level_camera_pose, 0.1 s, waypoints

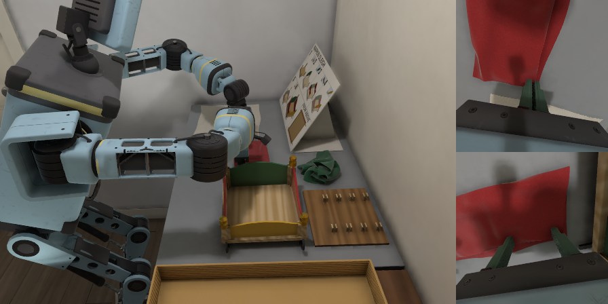R -4 752 949, 0 100 0, -2 0 -100, 75. L -10 752 1138, 0 100 0, -100 0 2, 3. Base. Camera 1527, -4 58 81, 100 7 0
R499688487500600500498500400075 L498688535500600500400500502003 B500500500

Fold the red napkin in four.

R499684488500600500498500400075 L497683535500600500400500501008
